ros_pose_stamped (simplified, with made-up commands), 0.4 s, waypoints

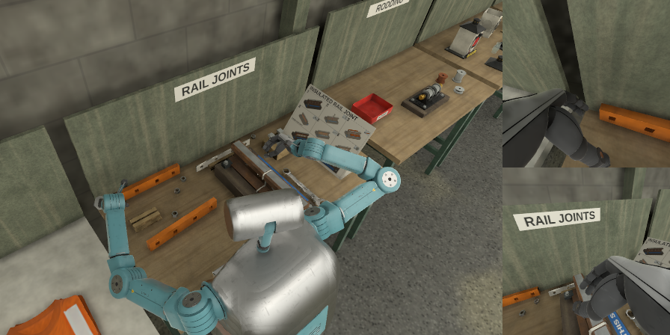R 449 -331 315, 45 54 -71, 77 -64 0, 24, tips 15 27 124, 21 66 125, 4 66 125. L 737 212 90, 22 -47 -85, -73 -66 18, 84, tips 15 3 125, 24 -96 125, 6 -96 125. Base. Camera -234 436 1329, 48 -48 -74, -64 -76 8
right_pose: {position: {x: 0.4490, y: -0.3309, z: 0.3149}, orientation: {x: -0.837, y: -0.391, z: -0.347, w: 0.163}}
right_gripper: {position: 0.0240}
right_thumb: {thumb_x: 0.0150, thumb_y: 0.0271, thumb_z: 0.1244}
right_index: {index_x: 0.0211, index_y: 0.0662, index_z: 0.1251}
right_middle: {middle_x: 0.0040, middle_y: 0.0660, middle_z: 0.1253}
left_pose: {position: {x: 0.7368, y: 0.2121, z: 0.0901}, orientation: {x: 0.888, y: -0.370, z: 0.203, w: 0.183}}
left_gripper: {position: 0.0836}
left_thumb: {thumb_x: 0.0153, thumb_y: 0.0025, thumb_z: 0.1245}
left_index: {index_x: 0.0239, index_y: -0.0959, index_z: 0.1254}
left_middle: {middle_x: 0.0059, middle_y: -0.0963, middle_z: 0.1252}
base: {forward: 0.0000, left: 0.0000, turn_left: 0.000}

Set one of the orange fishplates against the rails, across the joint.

right_pose: {position: {x: 0.4489, y: -0.3310, z: 0.3145}, orientation: {x: -0.837, y: -0.391, z: -0.347, w: 0.163}}
right_gripper: {position: 0.0242}
right_thumb: {thumb_x: 0.0151, thumb_y: 0.0268, thumb_z: 0.1245}
right_index: {index_x: 0.0219, index_y: 0.0655, index_z: 0.1251}
right_middle: {middle_x: 0.0040, middle_y: 0.0661, middle_z: 0.1253}
left_pose: {position: {x: 0.7507, y: 0.2097, z: 0.0645}, orientation: {x: 0.888, y: -0.370, z: 0.202, w: 0.183}}
left_gripper: {position: 0.0830}
left_thumb: {thumb_x: 0.0153, thumb_y: 0.0017, thumb_z: 0.1244}
left_index: {index_x: 0.0238, index_y: -0.0954, index_z: 0.1254}
left_middle: {middle_x: 0.0060, middle_y: -0.0961, middle_z: 0.1252}
